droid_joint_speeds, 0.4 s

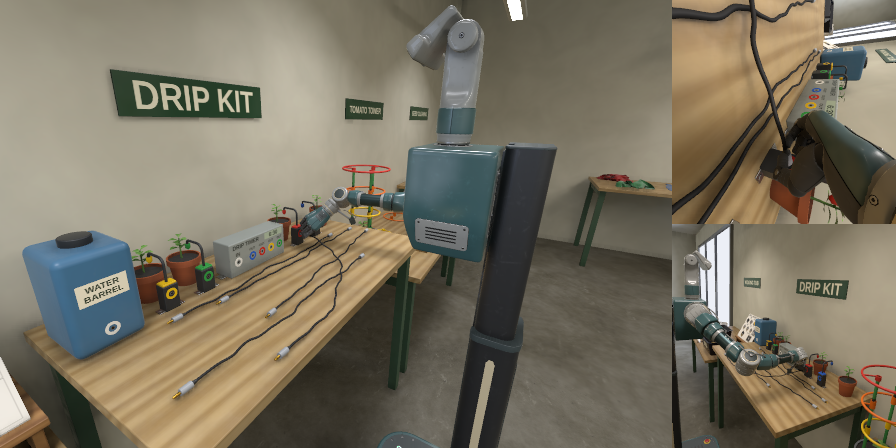R joints 39 49 -37 72 98 -54 -116, 654 -286 43, 67 0 -74, -7 99 -7, 1, tips 18 34 106, 19 58 107, 6 43 73, -10 40 65, -21 39 59. Torso joints 743. Base. Camera -90 726 513, 48 -82 -31, -86 -51 2

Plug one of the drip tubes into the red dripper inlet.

[0.04, -0.07, 0.05, -0.16, 0.11, -0.08, -0.11, 1.00, 0.000, 0.000, 0.000, -0.001, -0.003, 0.001, 0.000, 0.000, -0.009, 0.000, 0.000, -0.006, 0.002, 0.003, -0.006, 0.000, 0.000, 0.000, 0.000]
